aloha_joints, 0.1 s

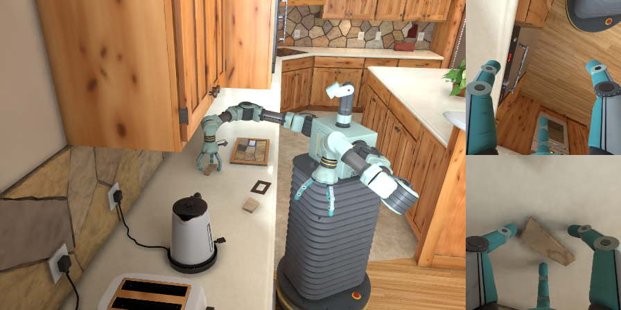R joints 100 45 -101 76 -116 107 113, 577 -338 20, 0 0 -100, 45 89 0, 92, tips 0 -56 146, 45 26 146, -46 27 147. L joints 102 66 -67 130 -131 144 -145, 364 320 147, 17 5 -98, -89 -42 -18, 142, tips 0 82 147, 71 -41 147, -71 -41 147. Torso joints 306. Base. Camera 1100 1232 891, -34 -83 -44, -92 38 1
[1.789, 1.147, -1.175, 2.274, -2.281, 2.508, -2.523, 1.00, 0.000, 0.082, 0.147, 0.071, -0.041, 0.147, -0.071, -0.041, 0.147, 1.754, 0.780, -1.761, 1.324, -2.029, 1.870, 1.973, 0.65, 0.000, -0.056, 0.146, 0.045, 0.026, 0.146, -0.046, 0.027, 0.147, 0.306, 0.000, 0.000, 0.000]

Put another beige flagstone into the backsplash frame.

[1.789, 1.148, -1.174, 2.274, -2.281, 2.508, -2.523, 1.00, 0.000, 0.082, 0.147, 0.071, -0.041, 0.147, -0.071, -0.041, 0.147, 1.744, 0.778, -1.760, 1.318, -2.027, 1.864, 1.972, 0.59, 0.000, -0.053, 0.146, 0.041, 0.023, 0.146, -0.042, 0.024, 0.147, 0.307, 0.000, 0.000, 0.000]
